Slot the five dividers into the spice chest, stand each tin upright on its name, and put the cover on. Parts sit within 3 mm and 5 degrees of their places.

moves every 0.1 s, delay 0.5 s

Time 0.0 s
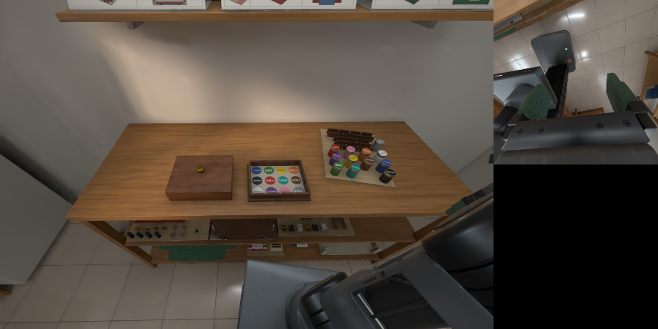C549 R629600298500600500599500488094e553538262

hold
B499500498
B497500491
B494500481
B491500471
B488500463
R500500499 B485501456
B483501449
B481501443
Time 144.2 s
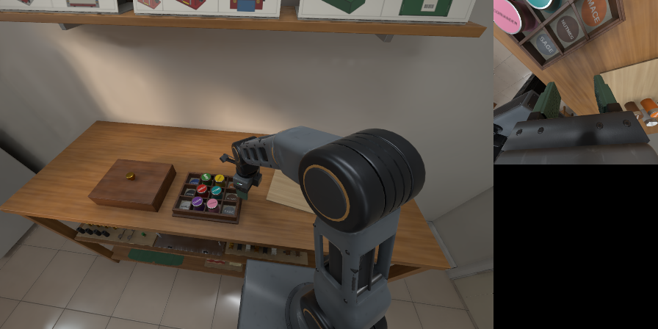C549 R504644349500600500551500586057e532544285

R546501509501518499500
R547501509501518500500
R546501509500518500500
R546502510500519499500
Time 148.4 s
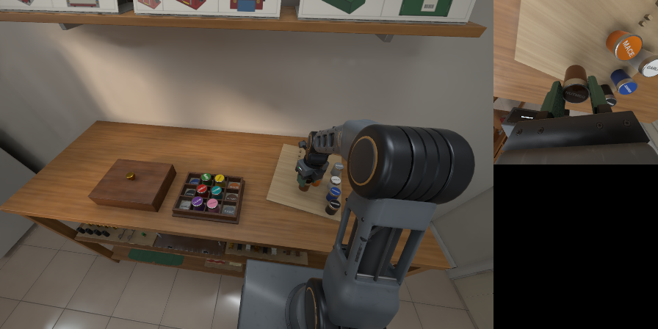C549 R553647360501600500591499542040e546545291

R463495497500483500500
R463495497500482500500
R464495497500482501500
R463495497500483501500
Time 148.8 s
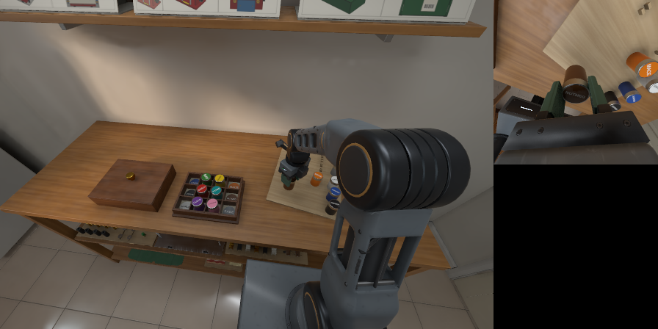C549 R536643359501600500576500565040e541544288

R463495497500483500500
R463495497500483500500
R463495497500483501500
R462497497500483501500
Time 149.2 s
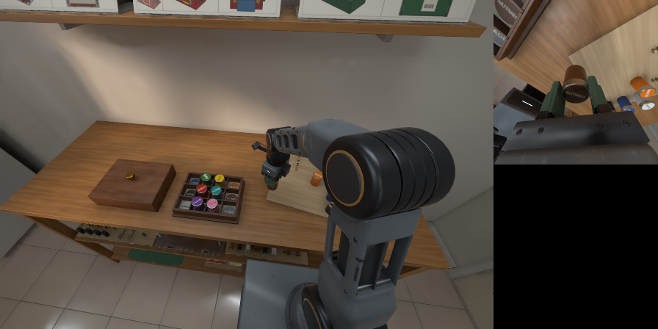C549 R520641357500600500556500583040e536544287

R460501496500486500500
R460506496500489500500
R470512498
R483516499
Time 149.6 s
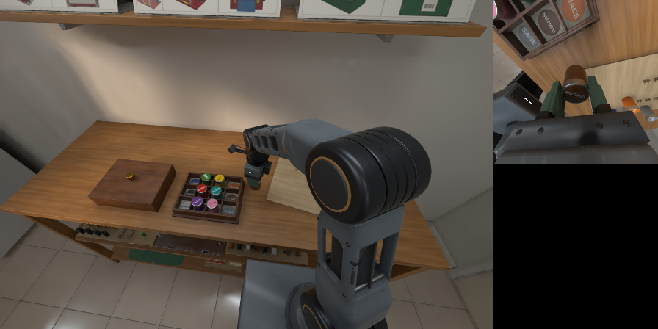C549 R501639355500600500529500596040e531545288

R494511499
hold
hold
hold
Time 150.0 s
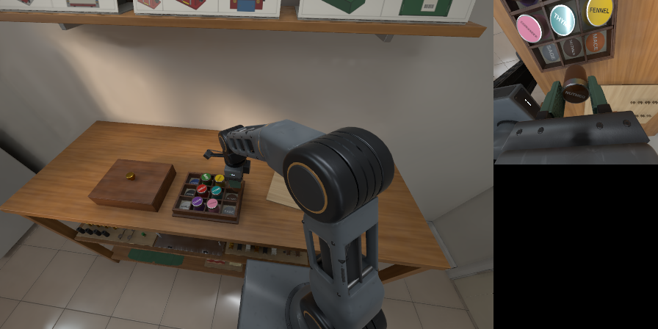C549 R486640354500600500513500599040e524548291

hold
R501509501
R501518502
R500524502499499500500
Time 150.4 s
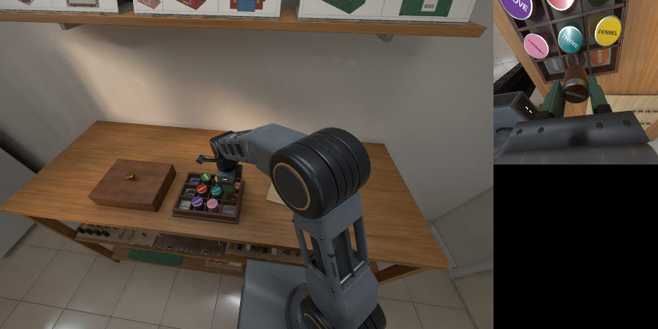C549 R483644354500600500513500599040e522549292

R500526501
R500522501
R500516500
R500512500
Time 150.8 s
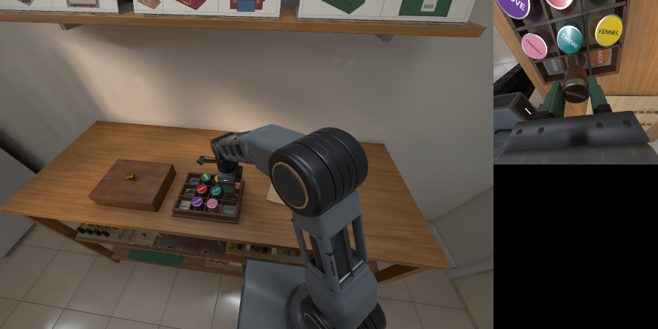C549 R483648354500600500513500599040e521550294

R500509500501500500510
R500505500500500500508
hold
hold
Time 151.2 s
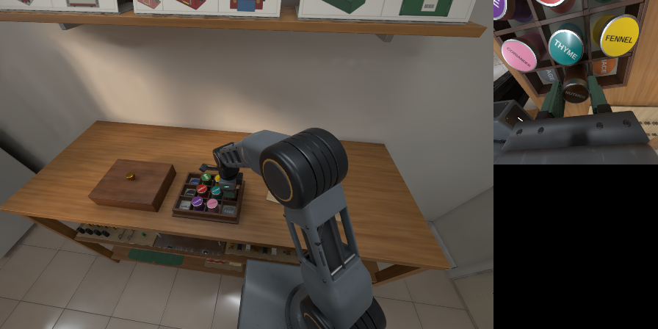C549 R483658354500600499512501599040e519554298

hold
hold
hold
hold
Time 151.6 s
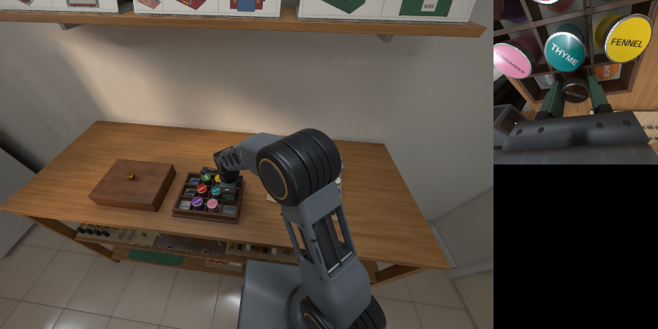C549 R483660354500600499512501599050e518555299

hold
R501488500
R504475501500500500509
R517468503500502500500
R531469507500504500500
R543478510500508500500
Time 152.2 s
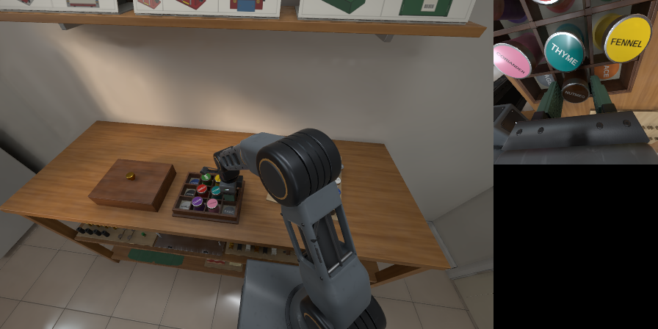C549 R483660354500600499512501599048e518555299

R550487511500513500500
R553493512500516500500
R553497512500517499500
R553499512500518499500
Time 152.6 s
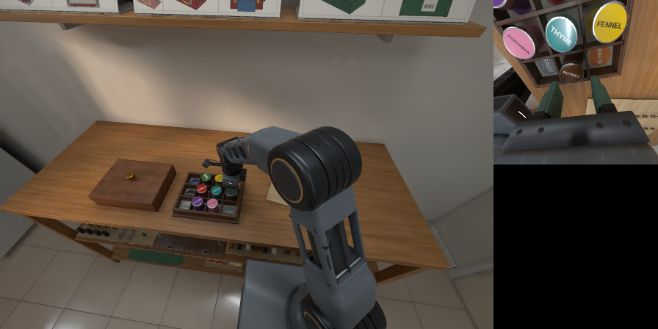C549 R490648356500600500515500599056e524550294

R554501512500518499500
R553502512500517500500
R553502513500517500500
R554501513500517499500
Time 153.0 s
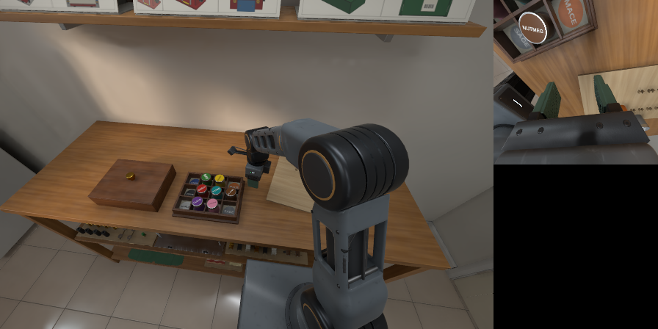C549 R513644361499600500537500593057e534547293

R554501513500517499500
R553503512500517499500
R553504513500517499500
R551508512500514499500
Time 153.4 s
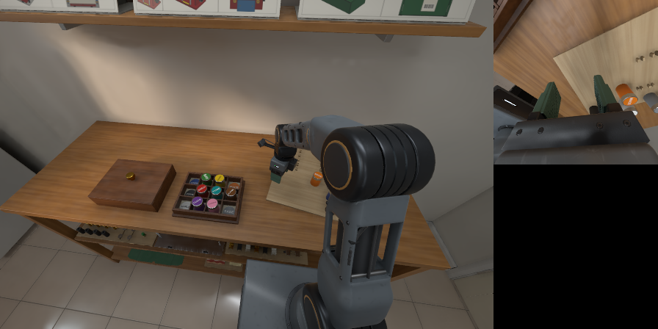C549 R537644367499600500560501580057e542547295

R547513511500510500500
R532518508
R517520505
R506512502
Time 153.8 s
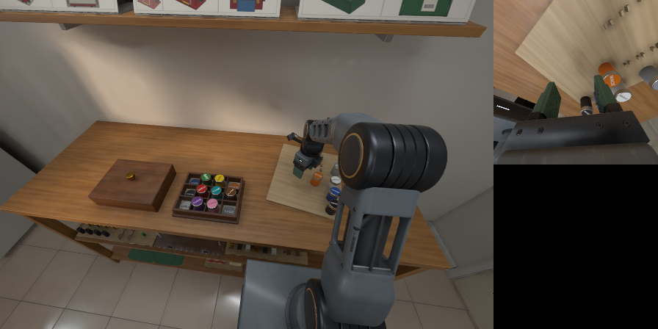C549 R561645372500600500579500562057e550550300

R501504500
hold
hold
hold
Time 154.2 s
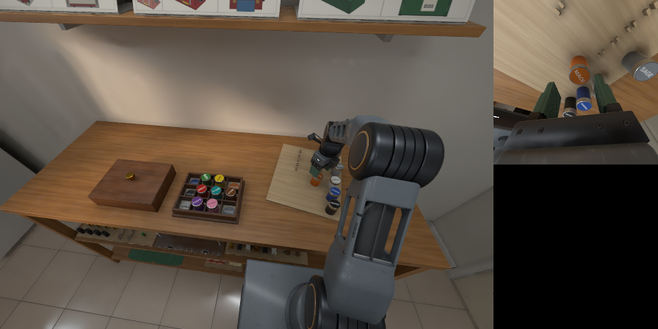C549 R576653376499600499584501554057e557556306

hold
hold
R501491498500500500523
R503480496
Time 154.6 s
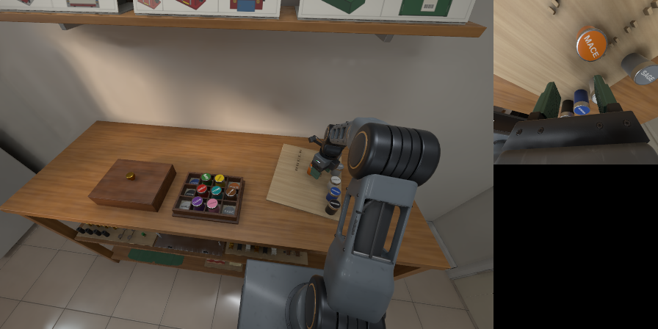C549 R576654376500600500584500554057e557556307

R505469493
R506462491
R506459490
R505461491
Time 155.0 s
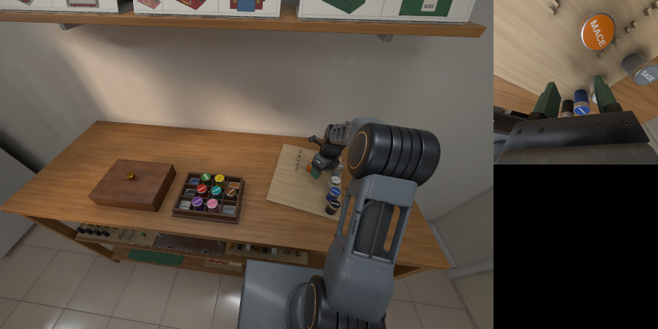C549 R576652375500600500584500555057e557556306

R504469493
R504478495
R502489497
hold
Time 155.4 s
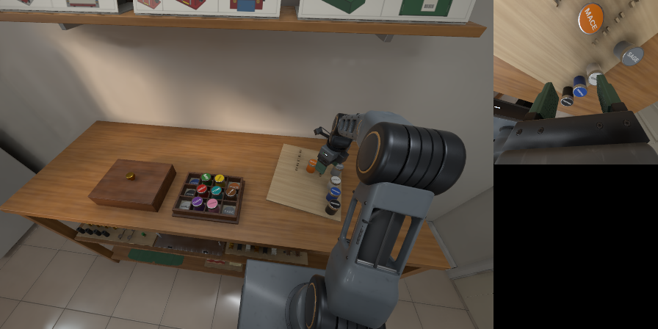C549 R579634371500600500584500554079e556550298

R500500500
hold
hold
hold
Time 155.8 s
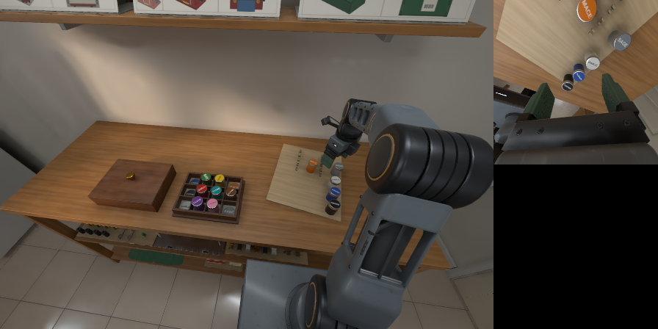C549 R580626369500600500584500555080e555547293

R498503503500500500477
R496509507
R494524510
R493539511
R493546511
R494545509
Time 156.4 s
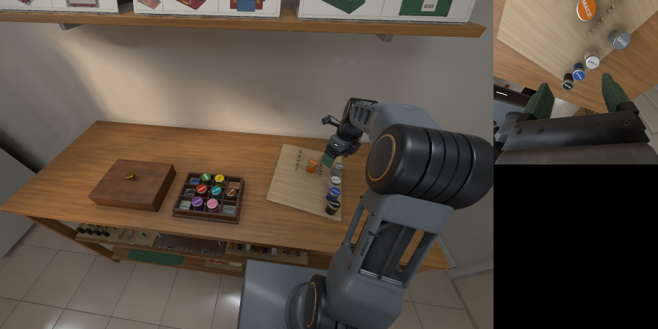C549 R580626370500600500584500554080e555547293

R497536505
R499525502
R500513500
hold
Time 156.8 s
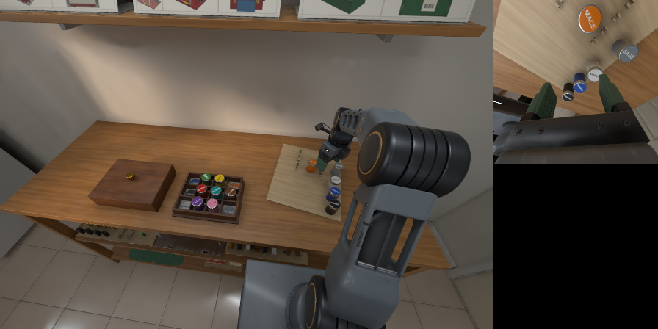C549 R577641374500600499584501555063e556552301

R500500500
hold
hold
R501491498500500500523
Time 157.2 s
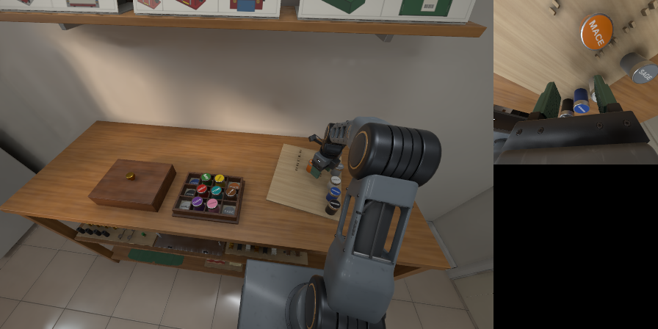C549 R576653376500600499584501555057e557556307

R503480495
R505469492
R506462491
R506459491
R505461491
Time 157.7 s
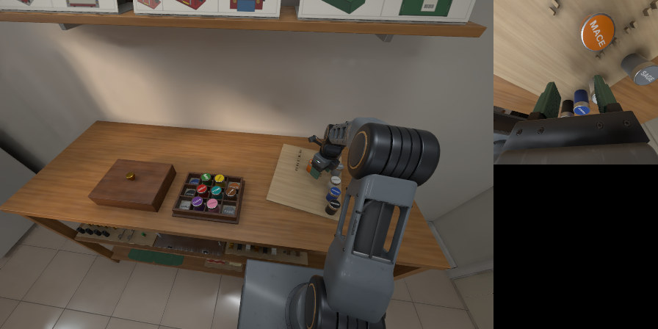C549 R576651375500600500584500555057e557556306

R504469493
R504478495
R502489497
hold
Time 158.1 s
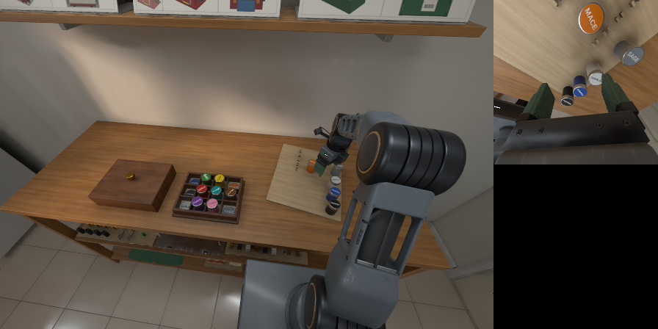C549 R578636372500600500584500554080e556550298

R500500500
hold
hold
hold
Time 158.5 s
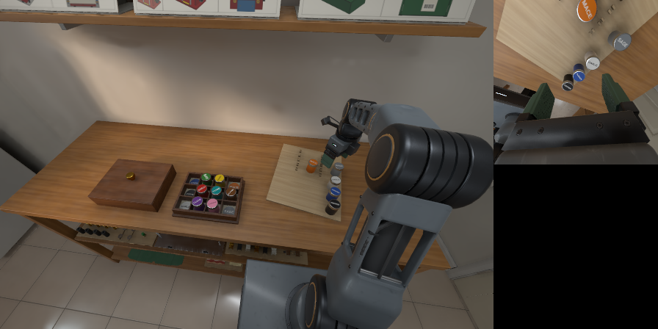C549 R580626369500600500584500555080e555547293

R498503503500500500477
R496509506
R494524510
R493539512
R493546511
R494545509
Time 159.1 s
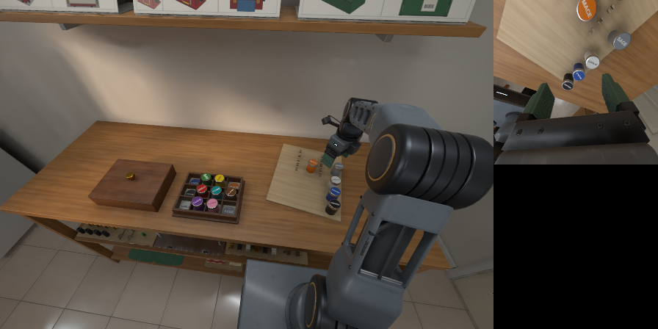C549 R579627370500600500584500554080e555547293

R497536505
R499526502
R500513500
hold
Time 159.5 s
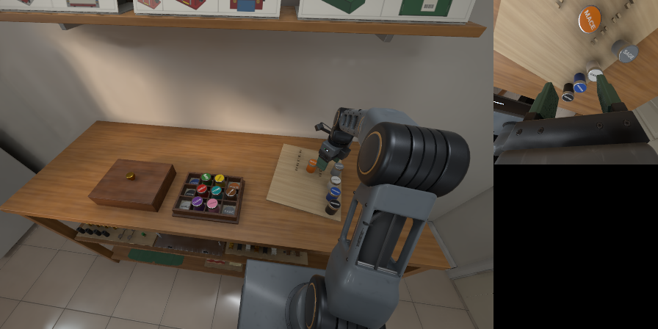C549 R577642374500600499584501555057e556552301

hold
hold
hold
R500489501
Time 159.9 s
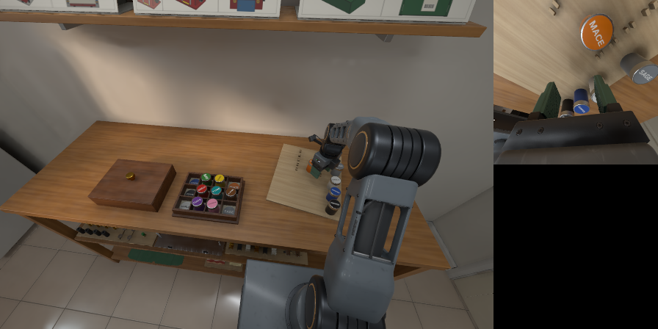C549 R576654376500600499584501555057e557556307

R500479504
R499478518500495500500
R499485533500490500500
R499500539500489500500
R499513536500490500500
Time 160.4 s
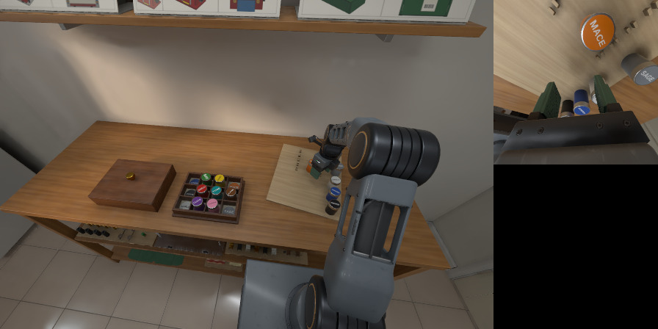C549 R576650376500600500584500555057e557556306

R500520524500494500500
R500521511
R500513503
hold
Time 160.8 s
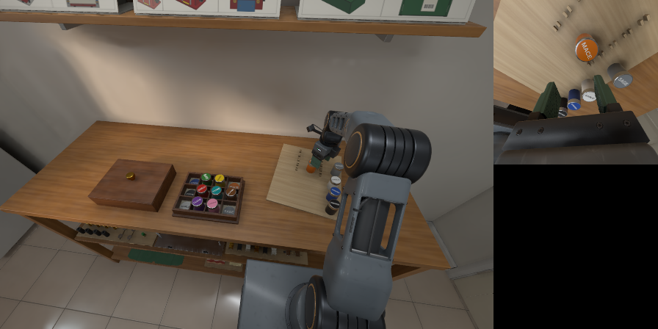C549 R575646388500600500577500564057e557561312

hold
hold
hold
R500508501501500500500
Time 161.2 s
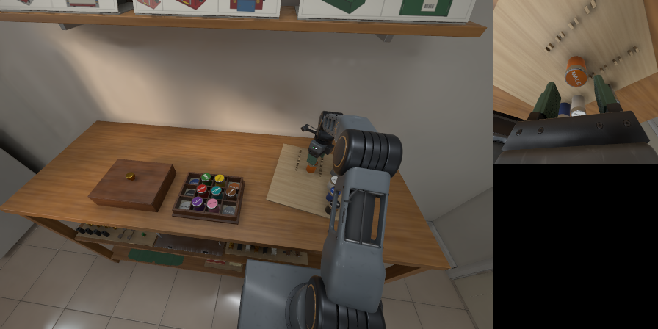C549 R575654394500600499573501568057e558569319

R500515501
R500516501
R500513501500500499460
R500511500500500499460
R500509500500500500460
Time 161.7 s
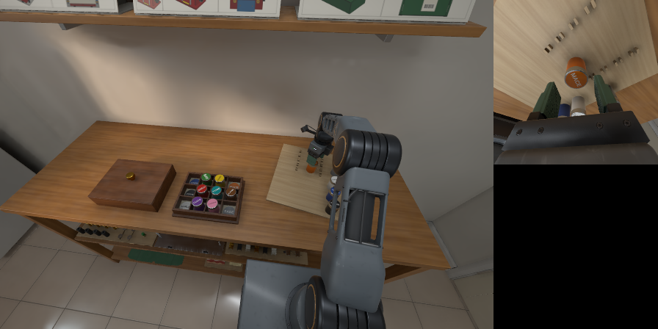C549 R575655395500600500573500568057e558569319

R500504500
R500501500500500500460
R500500500500500500460
R500500500500500500490
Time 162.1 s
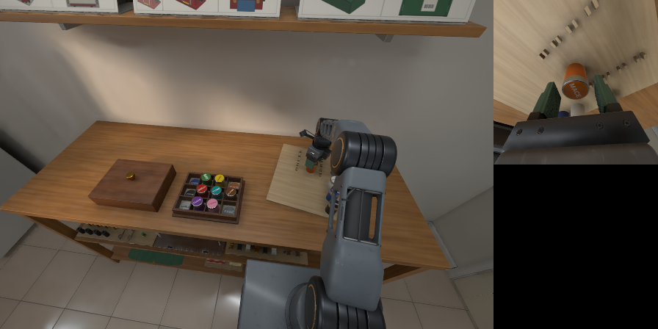C549 R575661395501600500573499568057e558571321

R500500500500500500490
R500500500500500500490
hold
hold
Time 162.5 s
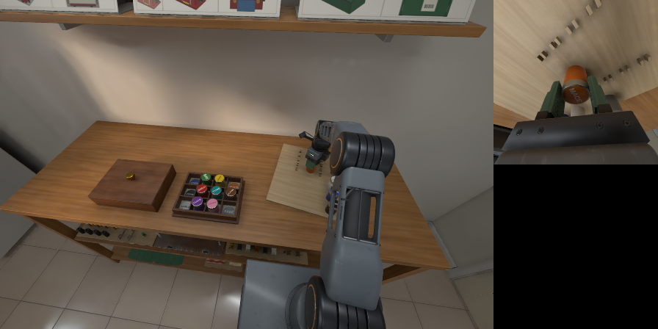C549 R575662395500600500573500568040e558572321

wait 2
R497488499
R493477498500499500500
R480471494500498500500
R466471490500496500500
R457476487500492500500
R453482486500488500500
R452487486500487500500
R450489485499487500500
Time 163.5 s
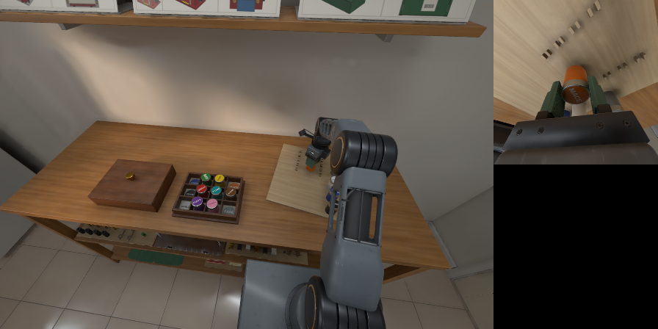C549 R573656394500600500573499569040e556567318

R450491485499487501500
R450493485500486501500
R450494485500486500500
R449493485500487500500
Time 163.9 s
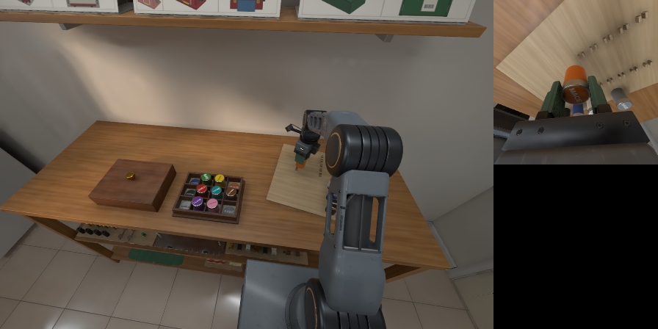C549 R553646388501600501563499578040e546558310

R449493486499487501500
R451493486499487501500
R450493486500487500500
R449495485500487500500
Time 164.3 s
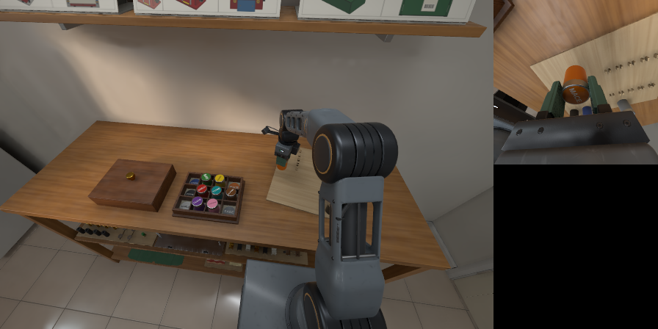C549 R531642382500600501545499589040e538554305

R451499486500490501500
R456505487500493501500
R468512491
R482517495
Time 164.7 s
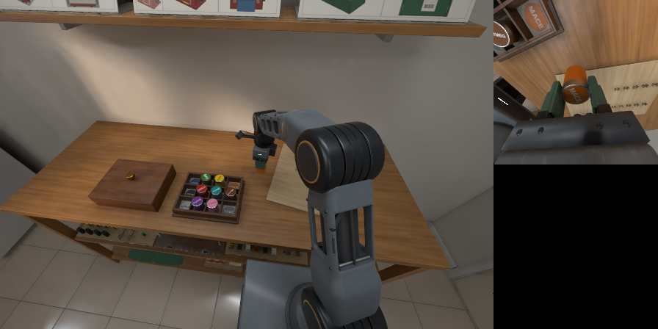C549 R509639375500600500526500596040e530552301

R493511499
R499504500500500500500
hold
hold
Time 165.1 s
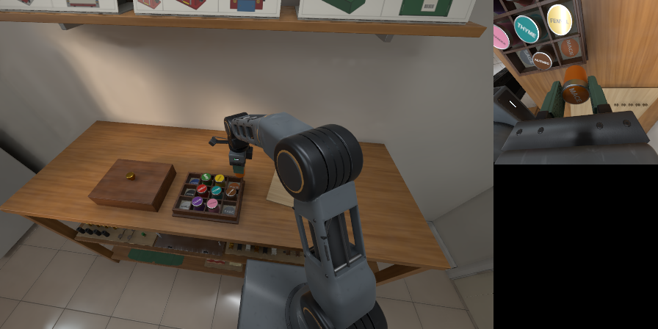C549 R488640369500600500513500599040e522554300

R501499500
hold
hold
R500500500
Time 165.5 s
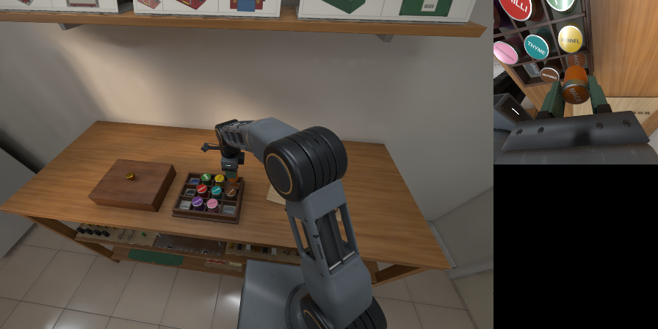C549 R485644368500600500513500599040e521555301

R500501500
R500509501
R501518501
R501524501
R500526501
R500522500
